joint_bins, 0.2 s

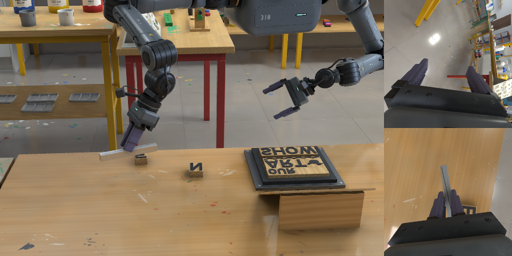R joints 91 80 -110 100 -78 -33 13, 397 -617 87, 7 -50 -86, -99 -14 0, 17. L joints -1 37 -49 128 -62 -14 -107, 115 -41 42, -32 -81 -49, -70 -15 70, 94. Torso joints 350. Base. Camera 1776 -816 760, -88 25 -41, 28 96 -1

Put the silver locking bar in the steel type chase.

126 137 131 158 140 119 97 1 128 128 128 128 128 128 128 255 128 128 128 128
